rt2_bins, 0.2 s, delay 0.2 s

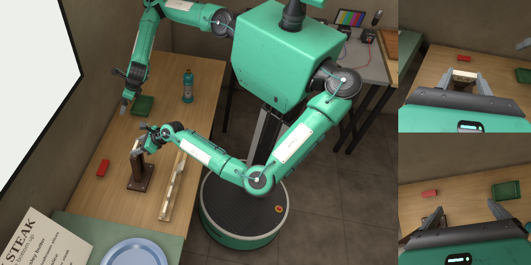R 449 -485 254, 20 -28 -94, -81 -59 1, 110. L 561 -262 243, 43 -61 -66, -82 -58 0, 55. Base. Camera 953 454 1281, -47 -44 -77, -72 69 5

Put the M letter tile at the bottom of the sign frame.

0 128 128 128 128 128 128 0 128 128 127 128 128 128 153 128 128 128
